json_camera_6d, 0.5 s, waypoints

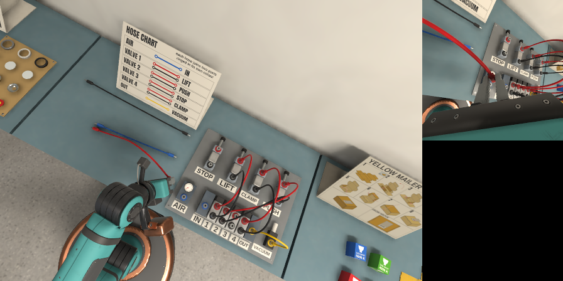R -141 135 730, 33 -7 94, 92 -18 -34, 14. Base. Camera 961, 17 -30 -94
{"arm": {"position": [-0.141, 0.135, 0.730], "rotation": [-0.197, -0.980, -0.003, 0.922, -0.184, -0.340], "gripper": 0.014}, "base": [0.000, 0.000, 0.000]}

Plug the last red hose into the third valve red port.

{"arm": {"position": [-0.087, 0.230, 0.743], "rotation": [0.216, -0.890, -0.403, 0.947, 0.292, -0.137], "gripper": 0.000}, "base": [0.000, 0.000, 0.000]}
